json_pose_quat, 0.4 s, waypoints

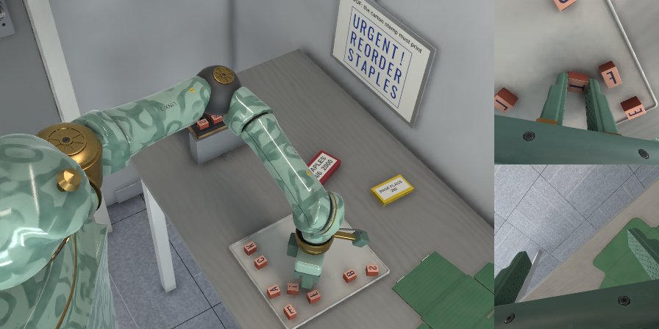R 467 -228 262, 0 0 -100, 0 100 0, 110. L 477 255 29, 0 -1 -100, -23 -97 1, 21. Base. Camera 365 -373 1066, -1 66 -75, 100 2 0
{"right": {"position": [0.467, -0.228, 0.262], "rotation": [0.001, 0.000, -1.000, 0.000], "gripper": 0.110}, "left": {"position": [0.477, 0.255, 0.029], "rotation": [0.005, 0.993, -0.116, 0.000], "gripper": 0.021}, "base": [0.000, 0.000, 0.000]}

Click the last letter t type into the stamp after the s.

{"right": {"position": [0.467, -0.227, 0.262]}, "left": {"position": [0.481, 0.260, 0.025], "rotation": [0.005, 0.993, -0.116, 0.001], "gripper": 0.000}}
